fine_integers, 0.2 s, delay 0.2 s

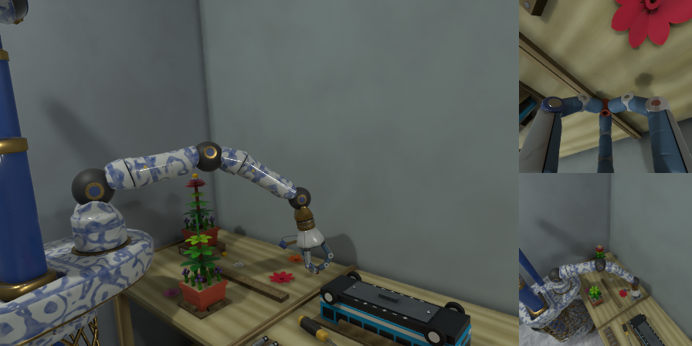R 514 -466 43, 2 -20 -98, 100 8 0, 9, tips 0 -13 132, 11 6 132, -11 6 132. Base. Camera -552 -942 599, 83 53 -18, 53 -85 -6
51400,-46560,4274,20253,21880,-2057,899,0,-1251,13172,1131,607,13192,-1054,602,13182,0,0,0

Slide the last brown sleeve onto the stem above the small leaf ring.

46527,-41894,10682,22351,19960,-2334,0,0,-740,12869,380,207,12642,-351,204,12679,12,11,3
